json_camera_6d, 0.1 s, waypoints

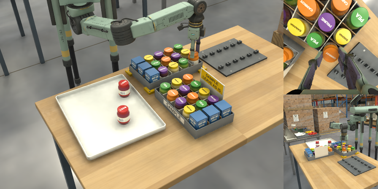R 259 -213 1680, 4 78 63, 35 -60 72, 46. Base. Camera 1009, -4 -78 -63
{"arm": {"position": [0.259, -0.213, 1.680], "rotation": [-0.936, -0.189, 0.298, 0.350, -0.602, 0.718], "gripper": 0.046}, "base": [0.000, 0.000, 0.000]}

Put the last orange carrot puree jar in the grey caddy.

{"arm": {"position": [0.260, -0.197, 1.693], "rotation": [-0.933, -0.193, 0.303, 0.357, -0.597, 0.718], "gripper": 0.038}, "base": [0.000, 0.000, 0.000]}
